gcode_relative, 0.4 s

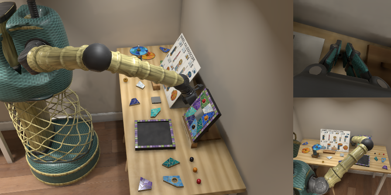R 955 -359 809, 54 3 -84, 5 -100 -1, 16. Camera 607 -1490 1808, 3 78 -62, 100 -4 0

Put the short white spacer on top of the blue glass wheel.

G91 G1 X-47.3 Y-4.5 Z38.5 A0.0 B0.0 C0.0 S0.0
